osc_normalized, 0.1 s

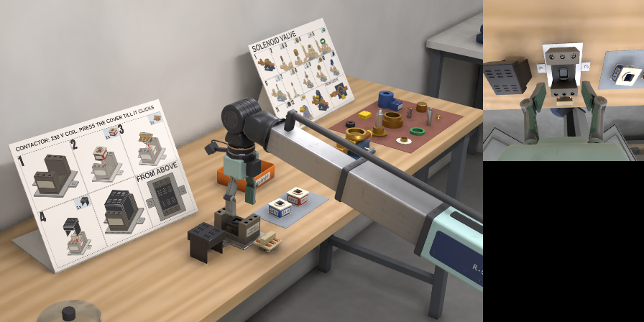R 565 -616 87, -1 0 -100, -73 -68 0, 63. Base. Camera 846 1037 1003, -15 -89 -43, -99 16 2

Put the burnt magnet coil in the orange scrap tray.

[0.000, -0.001, -0.003, 0.000, 0.000, 0.000, -0.32, 0.000, 0.000, 0.000]
